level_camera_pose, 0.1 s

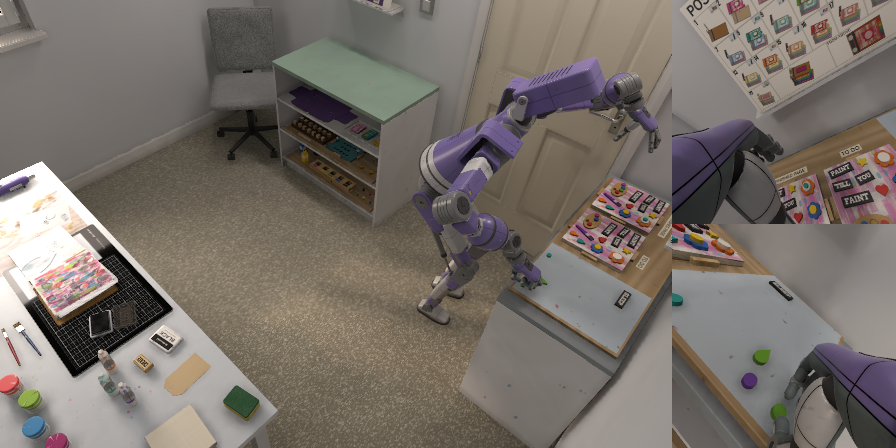R 699 1416 1067, 0 100 0, 87 0 -49, 12, tips 17 27 107, 17 66 108, 7 44 74, -10 40 66. L 1086 1041 1419, 0 100 0, -84 0 54, 96, tips 15 12 123, 21 -106 124, 4 -106 125, -13 -107 122. Base. Camera 1440, 1 72 70, 100 -1 0
R675854517500600500587500451012t500500500i500500500m500500500r500500500 L771760605500600500416500554096t500500500i500500500m500500500r500500500 B500500500

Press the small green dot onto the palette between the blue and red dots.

R675857517500600500587500451012t500501500i500500501m500500499r500500499
